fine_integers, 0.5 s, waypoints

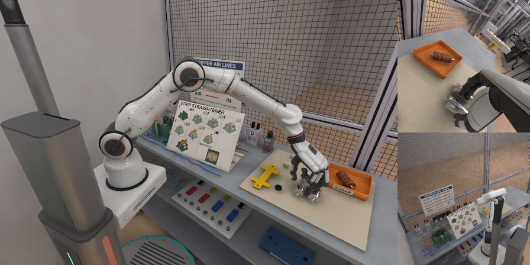R 377 -667 64, 2 10 -99, -23 -97 -10, 50, tips 21 31 177, 34 102 178, 9 102 178, -14 57 94, -30 56 85. Base. Camera -408 -561 640, 80 39 -45, 43 -90 -2
37732,-66747,6427,-30195,3489,-96,4997,2121,3079,17678,3362,10182,17836,858,10230,17774,-1371,5694,9414,-3018,5555,8479,0,0,0

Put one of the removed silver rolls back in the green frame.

36973,-69710,7011,-30231,3307,8,4948,2137,3090,17680,3363,10255,17842,832,10279,17806,-1378,5692,9424,-2957,5560,8473,-2,-2,0
